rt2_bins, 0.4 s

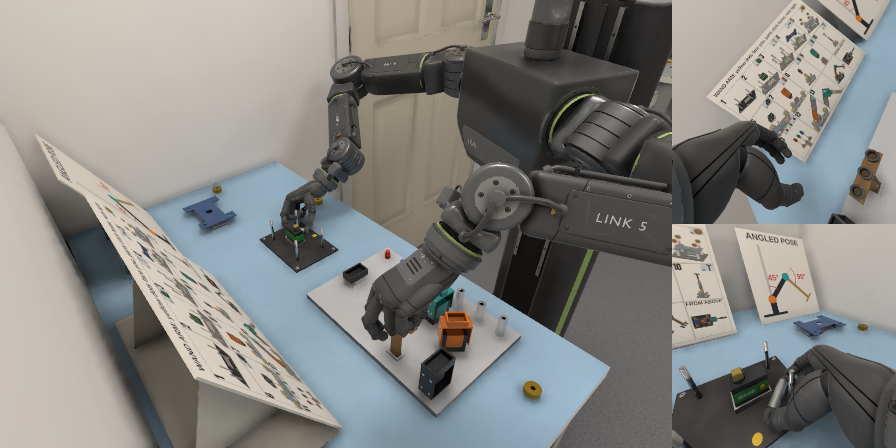R 520 -117 6, 30 56 -77, 88 -48 0, 21, tips 14 16 105, 13 62 105, 5 36 62, -8 34 55, -18 33 50. L 474 337 153, 0 1 -100, -100 1 0, 33, tips 13 -16 104, 20 -62 105, 6 -62 106, -8 -34 55, -18 -33 50. Base. Camera 634 656 557, -21 -79 -57, -96 29 -4

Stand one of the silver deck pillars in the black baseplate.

0 129 128 136 128 128 128 242 129 132 127 129 123 127 128 128 125 128 128 125 128 128 126 128 128 128 128 128 128 152 128 128 128 128 128 128 128 128 128 128 128 128 128 128 128 128 128 128
